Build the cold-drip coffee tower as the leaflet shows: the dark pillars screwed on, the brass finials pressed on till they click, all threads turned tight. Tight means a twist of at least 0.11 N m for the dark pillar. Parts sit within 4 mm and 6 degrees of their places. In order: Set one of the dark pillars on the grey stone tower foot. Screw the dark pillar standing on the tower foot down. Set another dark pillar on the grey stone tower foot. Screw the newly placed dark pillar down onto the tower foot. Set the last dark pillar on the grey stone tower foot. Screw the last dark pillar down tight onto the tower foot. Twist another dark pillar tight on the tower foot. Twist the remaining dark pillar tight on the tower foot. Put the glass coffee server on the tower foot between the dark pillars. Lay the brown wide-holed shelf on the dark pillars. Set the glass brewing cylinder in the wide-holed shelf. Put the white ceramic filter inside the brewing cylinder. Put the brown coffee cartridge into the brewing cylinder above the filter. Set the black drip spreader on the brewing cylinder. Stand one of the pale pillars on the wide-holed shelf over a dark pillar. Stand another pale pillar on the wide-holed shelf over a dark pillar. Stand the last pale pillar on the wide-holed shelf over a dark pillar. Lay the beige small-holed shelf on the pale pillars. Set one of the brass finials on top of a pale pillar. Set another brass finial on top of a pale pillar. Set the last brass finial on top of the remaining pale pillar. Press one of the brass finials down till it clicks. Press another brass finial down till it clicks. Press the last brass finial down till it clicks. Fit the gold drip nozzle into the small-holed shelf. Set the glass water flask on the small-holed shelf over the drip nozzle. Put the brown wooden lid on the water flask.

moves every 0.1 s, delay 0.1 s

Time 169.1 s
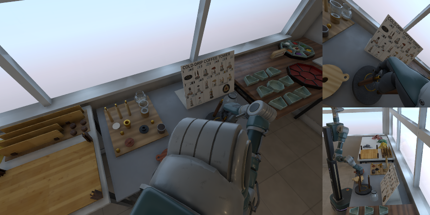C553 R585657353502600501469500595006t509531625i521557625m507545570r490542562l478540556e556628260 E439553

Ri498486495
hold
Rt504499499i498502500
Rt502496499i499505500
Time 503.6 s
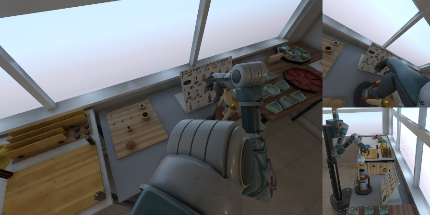C553 R555616358502600501488499599056t515511625i524582625m506583626r490541566l478539560e568620270 E439553

R452531489500496501500
R452531490500496500500
R452532490500496500500
R451532490500496500500e478510485
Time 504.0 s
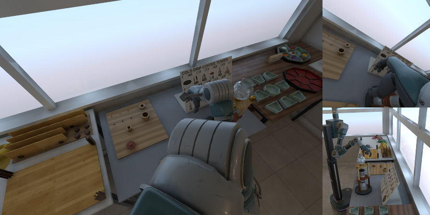C553 R535630354502600501483499598056t515511625i524582625m506583626r490541566l478539560e558626263 E439553

R452532489500496500500e494502488
R453531489500496500500e511494495
R454532489500497501500e518491503
R454532489500497501500e516493511
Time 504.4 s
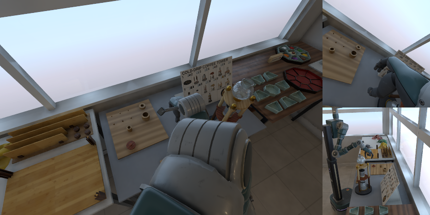C553 R515643350502600501477499597056t515511625i524582625m506583626r490541566l478539560e555628258 E439553

R453533489500496500500e513495518
R452533489500496500500e509497525
R453533489500496500500e502500527
R453533489500496501500e487508518
